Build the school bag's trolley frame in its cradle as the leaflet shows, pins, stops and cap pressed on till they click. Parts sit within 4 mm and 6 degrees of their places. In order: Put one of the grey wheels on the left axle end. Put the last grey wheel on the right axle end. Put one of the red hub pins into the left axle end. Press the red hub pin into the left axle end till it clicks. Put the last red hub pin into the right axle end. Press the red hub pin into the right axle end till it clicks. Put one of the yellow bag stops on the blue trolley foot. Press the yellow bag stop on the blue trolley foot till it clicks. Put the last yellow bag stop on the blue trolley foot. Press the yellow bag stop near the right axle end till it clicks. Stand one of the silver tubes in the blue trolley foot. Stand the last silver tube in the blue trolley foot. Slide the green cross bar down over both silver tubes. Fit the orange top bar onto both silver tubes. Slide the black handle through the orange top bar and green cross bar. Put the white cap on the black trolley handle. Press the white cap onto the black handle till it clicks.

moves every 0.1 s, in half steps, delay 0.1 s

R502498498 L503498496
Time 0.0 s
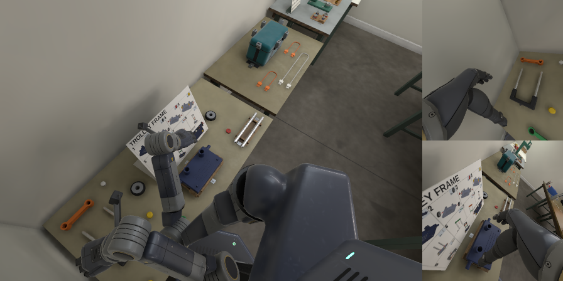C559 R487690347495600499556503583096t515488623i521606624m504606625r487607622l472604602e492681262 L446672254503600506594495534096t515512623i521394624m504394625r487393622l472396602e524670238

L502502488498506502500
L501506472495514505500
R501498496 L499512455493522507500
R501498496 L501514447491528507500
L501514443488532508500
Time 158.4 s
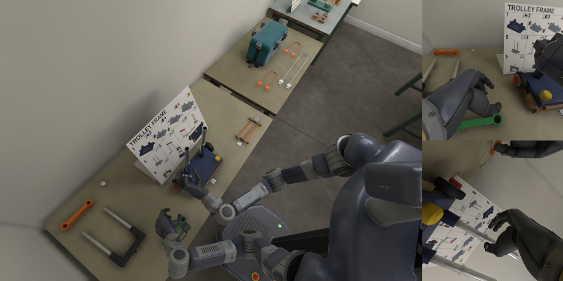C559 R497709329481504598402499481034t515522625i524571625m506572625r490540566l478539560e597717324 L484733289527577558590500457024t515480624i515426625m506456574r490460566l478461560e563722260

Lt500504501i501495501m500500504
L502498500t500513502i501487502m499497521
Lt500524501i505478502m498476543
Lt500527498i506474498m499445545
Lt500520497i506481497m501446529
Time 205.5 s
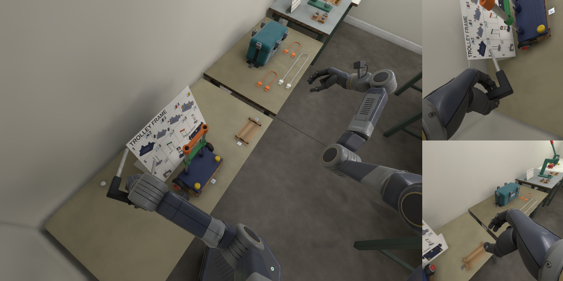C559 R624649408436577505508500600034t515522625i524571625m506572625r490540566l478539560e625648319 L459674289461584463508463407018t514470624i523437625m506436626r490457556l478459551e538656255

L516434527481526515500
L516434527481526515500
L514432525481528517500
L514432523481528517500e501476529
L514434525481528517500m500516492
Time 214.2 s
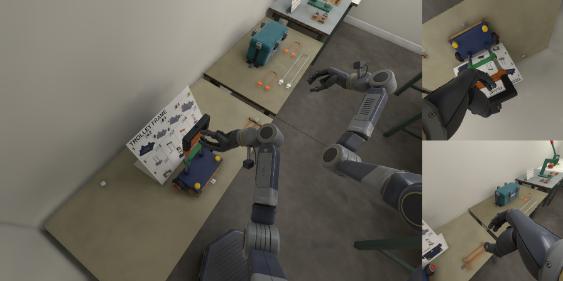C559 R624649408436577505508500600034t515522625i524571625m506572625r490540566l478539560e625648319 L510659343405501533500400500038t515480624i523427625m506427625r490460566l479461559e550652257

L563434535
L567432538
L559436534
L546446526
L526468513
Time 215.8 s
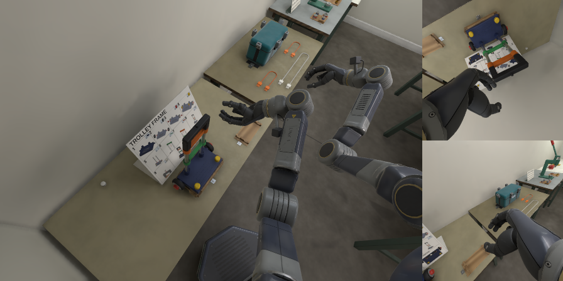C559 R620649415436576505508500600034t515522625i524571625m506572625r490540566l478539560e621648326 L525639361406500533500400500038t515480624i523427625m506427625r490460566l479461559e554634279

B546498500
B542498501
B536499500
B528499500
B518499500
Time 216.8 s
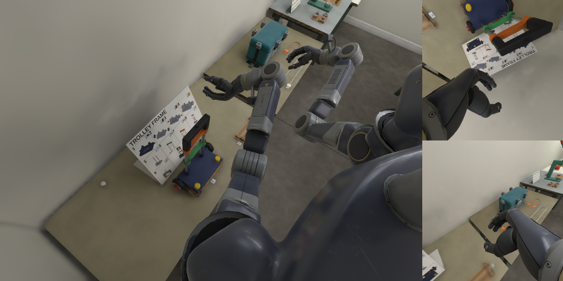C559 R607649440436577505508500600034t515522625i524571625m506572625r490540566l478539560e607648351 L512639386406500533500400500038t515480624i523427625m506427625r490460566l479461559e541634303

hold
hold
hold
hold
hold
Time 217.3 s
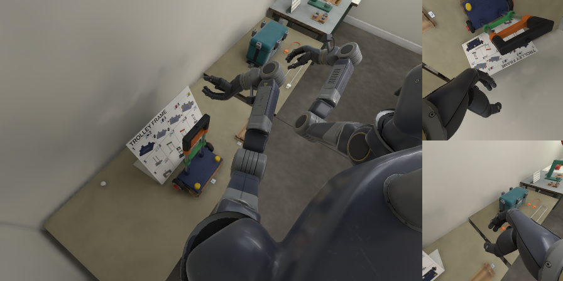C559 R606650441436577505507500600034t515522625i524571625m506572625r490540566l478539560e607648351 L511640387405501533499400500038t515480624i523427625m506427625r490460566l479461559e541634304

R499498496 L499500496
R498508498e500506502 L496508497e499504504
R498522500e500520502 L496522497e499518504
R498534498e502534502 L498536498e500532502
R499544496e500542500 L501546496e500540502
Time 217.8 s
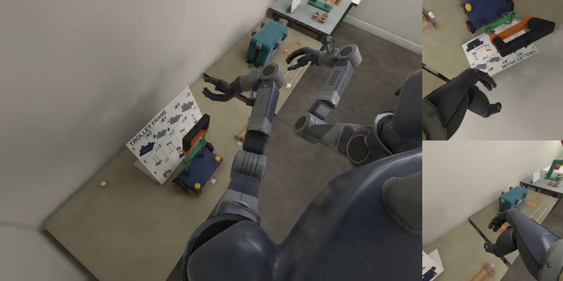C559 R606652441436577505508500600034t515522625i524571625m506572625r490540566l478539560e607650351 L511642387405500533499400500038t515480624i523427625m506427625r490460566l479461559e541636303

R499546496e500544498 L501546496e500540502
R498544498e500540500 L501544496e500538502
R501538496e500538502 L499540496e500536502
R499536496e502538502 L499538496e500536502
R498536498e502538502 L499536496e499536504
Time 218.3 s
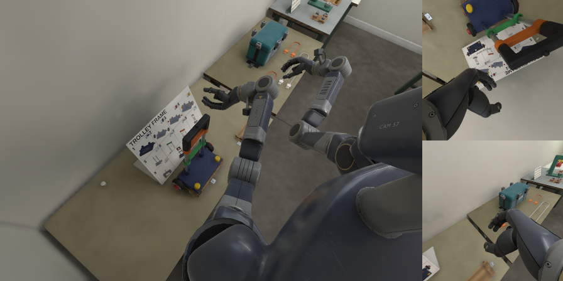C559 R606665440436577505508500600034t515522625i524571625m506572625r490540566l478539560e607662350 L511655387405500533500400500038t515480624i523427625m506427625r490460566l479461559e541648303

R500538498e502538502 L499536496e499536504
R501536496e500538502 L498536498e499536504
R499536496e500538502 L498538498e502536502
R498534498e499538504 L499536496e502536502
R498526498e501534506 L501526496e501534504
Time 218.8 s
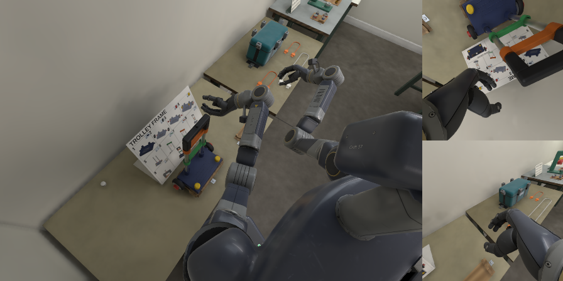C559 R606676440436577505508500600034t515522625i524571625m506572625r490540566l478539560e607673350 L511666387405500533500400500038t515480624i523427625m506427625r490460566l479461559e541659303

R499512496e501520506 L499512496e501518506
hold
L499498496
hold
hold
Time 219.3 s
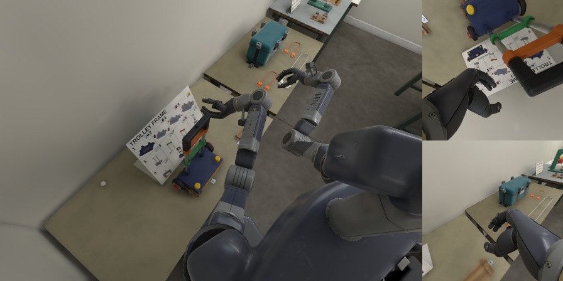C559 R606679440436577505508500600034t515522625i524571625m506572625r490540566l478539560e607678351 L511669387406500533500400500038t515480624i523427625m506427625r490460566l479461559e541664304

hold
Lt500501500i500497500m500502499
Lt500509502i498488502m499513492
Lt500521501i495477501m499527473
Lt500528499i493473498m500527462
Lt501523497i494480496m501514463
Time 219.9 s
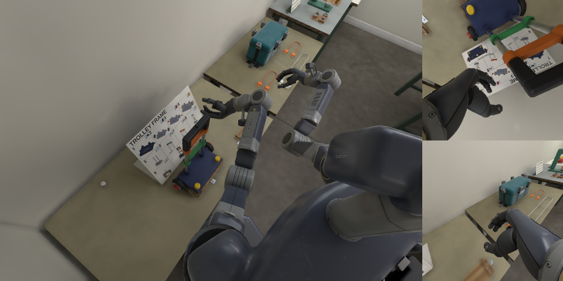C559 R606680440436577505508500600034t515522625i524571625m506572625r490540566l478539560e607678351 L511669387406500533500400500046t515489626i521414627m505441615r490460566l479461559e541664304

hold
Lm500501490
Lm500501494
hold
hold
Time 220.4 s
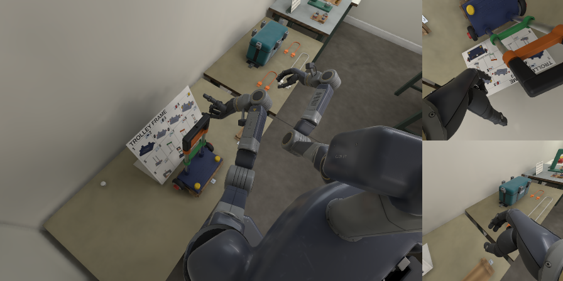C559 R606680440436577505508500600034t515522625i524571625m506572625r490540566l478539560e607678351 L511669387406500533500400500071t515512623i516394624m506456577r490460566l479461559e541664304

hold
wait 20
L497492493507494497500t499489501i499513502
L493486491513486494500t499484501i499518502
L490480488518478491500t500485501i500517501
L486476487520474487500t500488500i500512500
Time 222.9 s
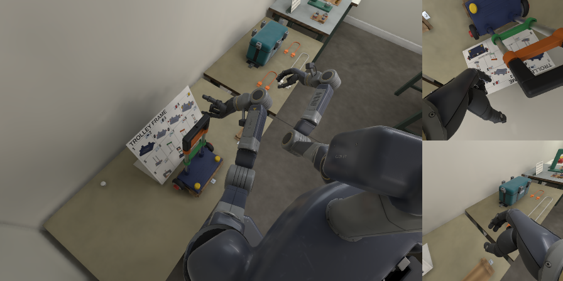C559 R606680440436577505508500600034t515522625i524571625m506572625r490540566l478539560e607678351 L510668386404501528498400495057t515503624i515405625m506456574r490460566l479461559e541663304

L484476485523474486500t500487500i500512500
L484476485524474488500t500486500i500512500
L484476485524474488500t500488500i500505500
L483476483522474488500t500497500i500505500
L481480483522474488500t500499500
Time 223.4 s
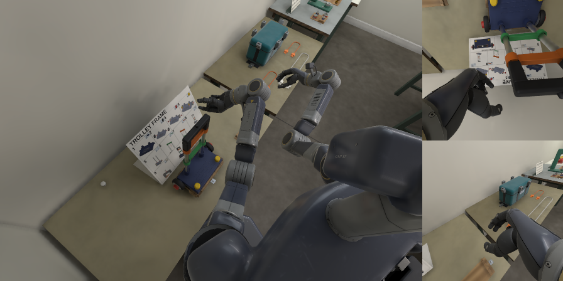C559 R606680440436577505508500600034t515522625i524571625m506572625r490540566l478539560e607678351 L506662382401510505490405472028t515483624i515424625m506456574r490460566l479461559e541659307

L479482482524472488500t500502500i500501500
L479482480524472488500t501493499i501508499m500500499r500500499l500500499
L477484480522474488500t500498500i500501500m501500500r500500501l501500500
L475486480522474488500t501492499i501508499m500500499r499500500
L473488479522474488500t499501500i499498500m500500501r500500501l500500501
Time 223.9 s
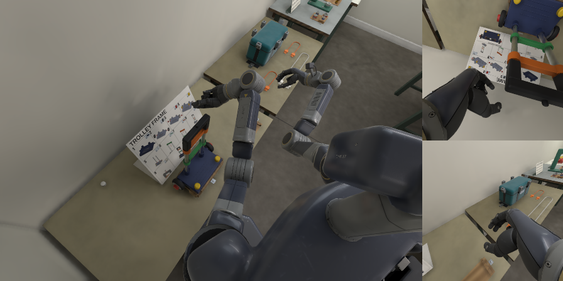C559 R606680440436577505508500600034t515522625i524571625m506572625r490540566l478539560e607678351 L501658377404523483489415449021t515479624i516429625m506457574r490460565l479461559e539657308

L471490477524474488500
L469490477524474488500
L468492474522474490500
L466496474522474490500t500501500
L464498472524474488500e496508497
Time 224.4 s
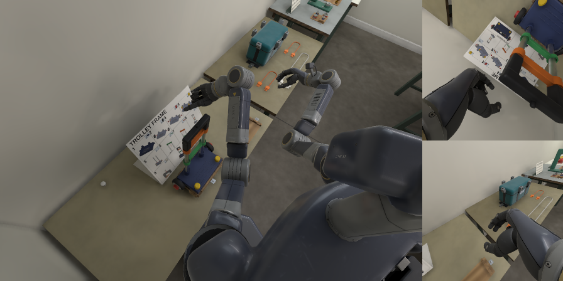C559 R606680440436577505508500600034t515522625i524571625m506572625r490540566l478539560e607678351 L493656371414539467495429429022t515479624i515428625m506457575r490460566l478461560e537658309

L462500471524474488500
L461504469524476488500
L459506469524476488500
L453510466524474490500
L451514465524474490500
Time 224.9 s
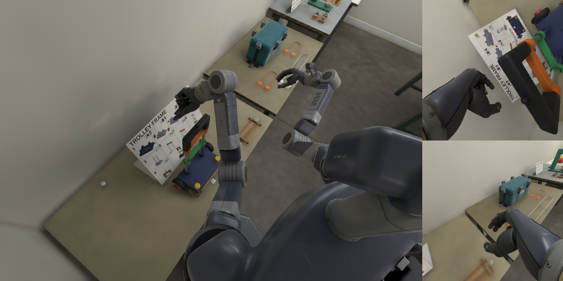C559 R606680440436577505508500600034t515522625i524571625m506572625r490540566l478539560e607678351 L483658363429558459507448415023t515480624i515427625m506457575r490460566l478461560e535662308

L449518463524474488500
L446520460524474488500
L444524460524476490500
L442526458524474490500e488520488
L442526458524474488500e490516488
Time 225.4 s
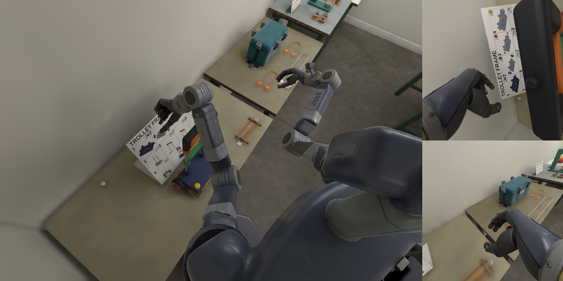C559 R606680440436577505508500600034t515522625i524571625m506572625r490540566l478539560e607678351 L470664353447574459524467409023t515480624i515427625m506457575r490460566l478461560e530668305

L446524460524476490500e488516490
L468514474515486494500
L489504490
hold
R500498498
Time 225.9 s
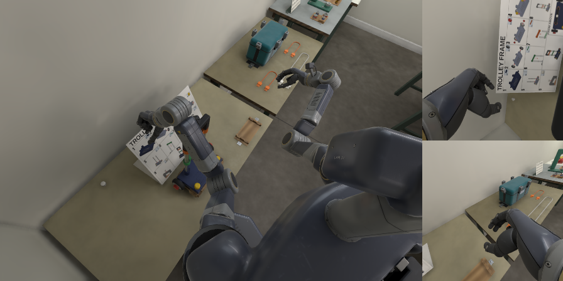C559 R606680440436577505508500600034t515522625i524571625m506572625r490540566l478539560e607678351 L459669346459584464537479409023t515480624i515427625m506457575r490460566l478461560e528671302

hold
hold
L475512480511488496500
L449524463522478490500
L441528456524476488500
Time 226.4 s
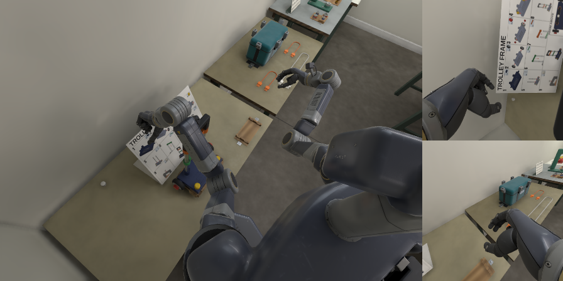C559 R606680441436577505508500600034t515522625i524571625m506572625r490540566l478539560e607678351 L458670345461585465540481410023t515480624i515427625m506457575r490460566l478461560e527672302

L442530458524474490500
L446532460526474490500
L447532463526474490500
L449534463526474490500e489508492
L449538465526474490500
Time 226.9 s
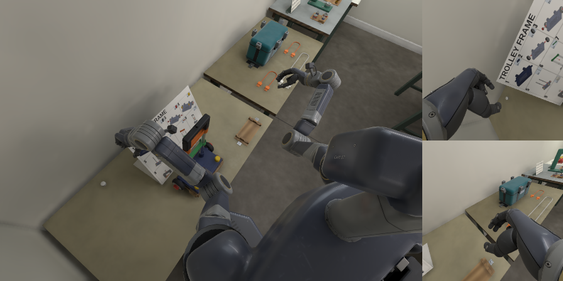C559 R606680440436577505508500600034t515522625i524571625m506572625r490540566l478539560e607678351 L443679335478595480560497420023t515480624i515427625m506457575r490460566l478461560e522676299

L451540467524474492500
L450542469524474492500
L454544472526474492500
L454544472526474492500
L456546472524474492500
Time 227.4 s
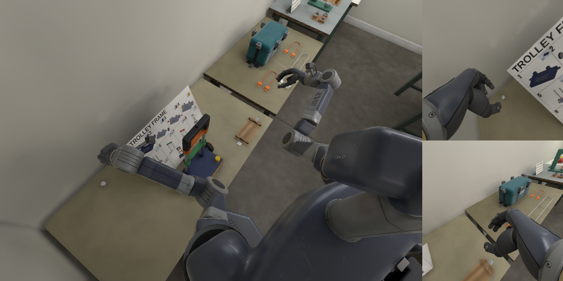C559 R606680440436577505508500600034t515522625i524571625m506572625r490540566l478539560e607678351 L430691328489599499578508438023t515480624i515427625m506457575r490460566l478461560e519679296

L457548477524474492500e495504495
L461550479526474492500
L463552480526472492500
L461554479523472494500
L462556483523472494500
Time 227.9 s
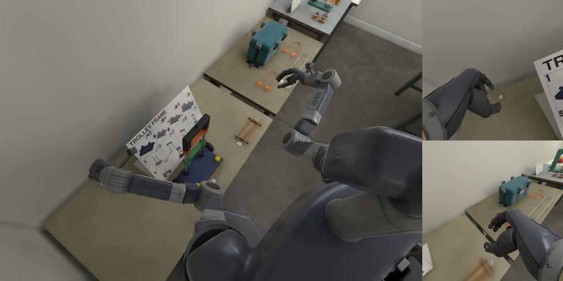C559 R606680440436577505508500600034t515522625i524571625m506572625r490540566l478539560e607678351 L419705323495598521592512463023t515480624i515427625m506457575r490460566l478461560e517681293

L466558486523472494500
L466558486523472494500e492500501
L466560486523472494500e489498504
L467560488525472494500e485498504
L467560488523472494500
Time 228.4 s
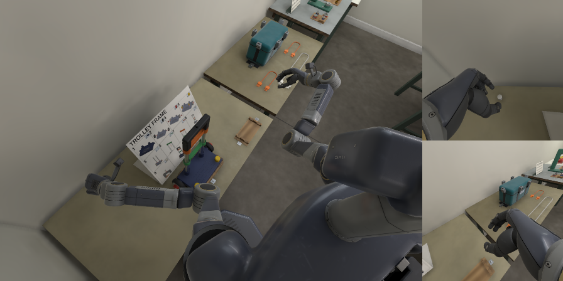C559 R606680440436577505508500600034t515522625i524571625m506572625r490540566l478539560e607678351 L409721320493591541599511491023t515480624i515427625m506457575r490460566l478461560e515682292

L469562489523472494500
L469562489523472494500
L470558487523474494500
L473548489519478495500
L479538490515482496500
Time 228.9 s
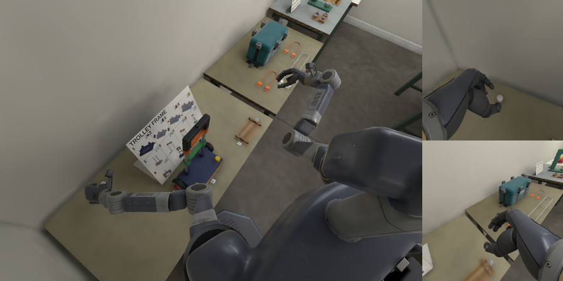C559 R606680440436577505508500600034t515522625i524571625m506572625r490540566l478539560e607678351 L399737318486580558598504519023t515480624i515427625m506457575r490460566l478461560e508682292

L490520496509488497500
L498506498
hold
hold
hold
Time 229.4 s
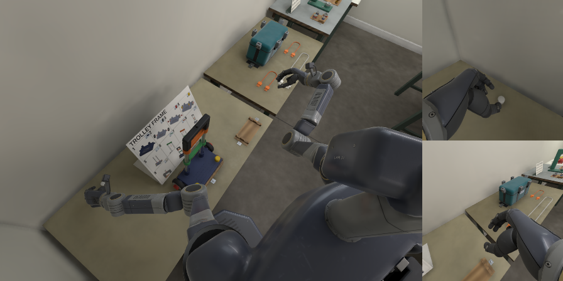C559 R606680440436577505508500600034t515522625i524571625m506572625r490540566l478539560e607678351 L397743318482576562596500528023t515480624i515427625m506457575r490460566l478461560e506682291

hold
L500500500
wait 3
L499512506
L498526514
L495532515500502500500
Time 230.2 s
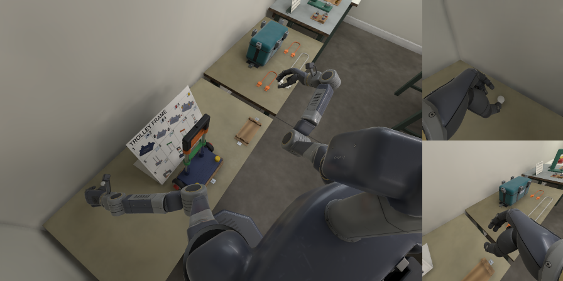C559 R606680440436577505508500600034t515522625i524571625m506572625r490540566l478539560e607678351 L396744319482576562596500528023t515480624i515427625m506457575r490460566l478461560e505682291

L495532515
L496532513
L496528513
L497516508
L500504502
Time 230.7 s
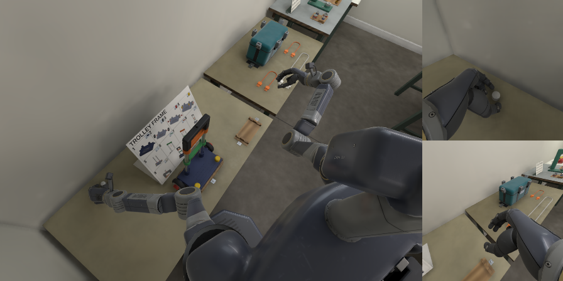C559 R606680440436577505508500600034t515522625i524571625m506572625r490540566l478539560e607678351 L395753323483577562596500527023t515480624i515427625m506457575r490460566l478461560e500683288

hold
Lt500496500i500503500
Li500504500
Lt500496500
Lt499496500i500504500
Li500504500
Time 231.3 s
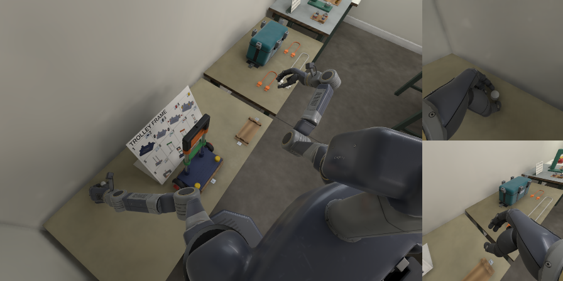C559 R606680440436577505508500600034t515522625i524571625m506572625r490540566l478539560e607678351 L395753324483577562596500527018t516476624i515431625m506457574r490460566l478461560e499683288

Lt499497500i500504500
Lt499497500i500504500
Lt499496500i500504500
Li500504500
Lt499496500i500504500
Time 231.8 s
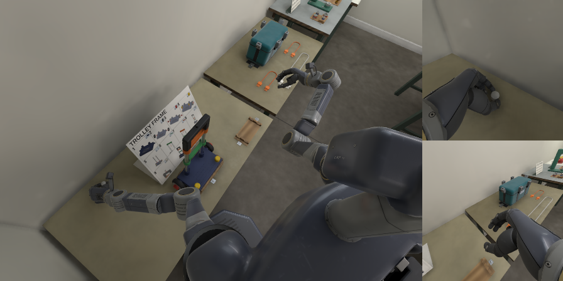C559 R606680440436577505508500600034t515522625i524571625m506572625r490540566l478539560e607678351 L395753324483576562596500527011t515472624i515436625m506457574r490460566l478461560e499683288

Lt499500500i500501500
Lt500494498i501505498m500500499r500500499l501500499
Lt501489497i502510497m500500497r500500497l501500497
Lt500490497i501509497
Lt500495499i501505499m500500497r500500497l501500497
